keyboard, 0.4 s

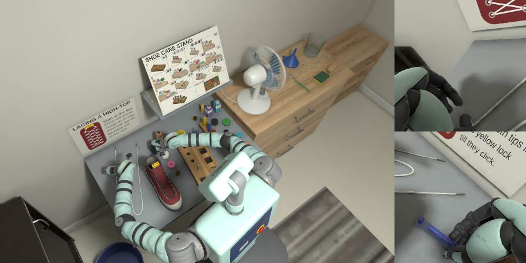R -202 1491 840, -19 97 -18, -76 -3 65, 7, tips 13 30 105, 18 50 105, 3 49 105. L -402 1475 707, -2 95 31, 100 0 4, 6, tips 14 -26 90, 15 -53 91, 5 -37 62. Base. Camera 1505, 2 83 55, 100 -3 0

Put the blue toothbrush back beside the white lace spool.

R> w1 z8 thumb 0 -4 -1 index 1 6 0 middle 0 5 0 L> x1
